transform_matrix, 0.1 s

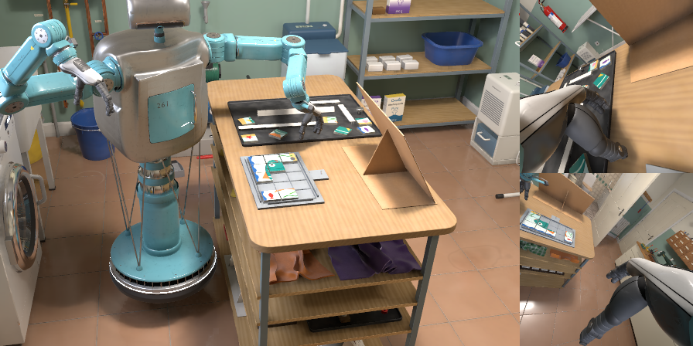R 360 -400 362, 0 0 -100, 92 38 0, 96, tips 15 -12 123, 21 106 124, 4 106 125. L 472 386 60, 0 -9 -100, 8 -99 9, 74, tips 15 -2 125, 24 -91 125, 7 -91 125. Base. Camera 1771 -1065 1050, -63 58 -52, 67 74 2
right matrix: -0.385 0.923 0.000 0.360 0.923 0.385 -0.001 -0.400 -0.001 -0.001 -1.000 0.362; gripper: 0.096; thumb: 0.015 -0.012 0.123; index: 0.021 0.106 0.124; middle: 0.004 0.106 0.125
left matrix: 0.997 0.081 0.005 0.472 0.081 -0.993 -0.091 0.386 -0.003 0.091 -0.996 0.060; gripper: 0.074; thumb: 0.015 -0.002 0.125; index: 0.024 -0.091 0.125; middle: 0.007 -0.091 0.125
base: 0.000 0.000 0.000

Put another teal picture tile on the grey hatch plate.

right matrix: -0.384 0.923 -0.001 0.361 0.923 0.384 -0.002 -0.400 -0.001 -0.001 -1.000 0.362
left matrix: 0.961 0.277 0.015 0.451 0.278 -0.959 -0.063 0.449 -0.003 0.065 -0.998 0.060
